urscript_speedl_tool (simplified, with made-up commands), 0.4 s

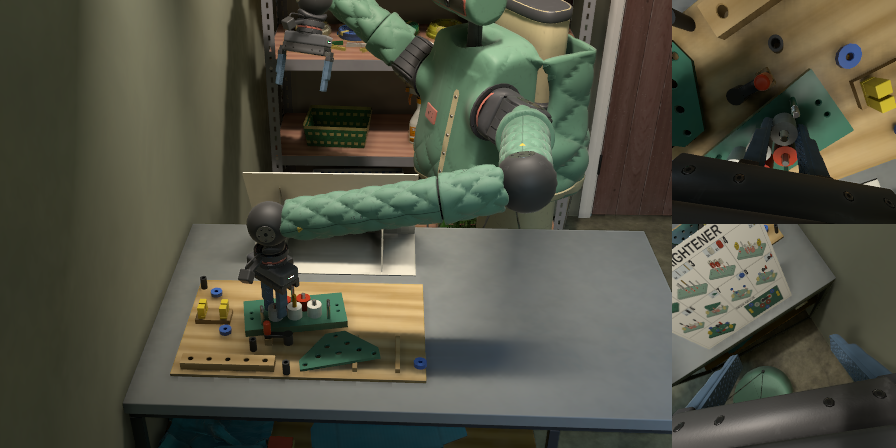R -102 811 1958, -18 90 -39, -91 0 41, 110. L -150 1089 1419, 0 100 0, -70 0 71, 30. Base. Camera 1140, -1 53 85, 100 2 0

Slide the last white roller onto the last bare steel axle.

right: speedl(in_tool([0.000, 0.000, 0.000, 0.00, 0.00, 0.00]), a=5)
right: rq_move(0)
left: speedl(in_tool([0.000, 0.001, 0.006, 0.00, 0.00, 0.00]), a=5)
left: rq_move(193)
set_base([0.000, 0.000, 0.000])
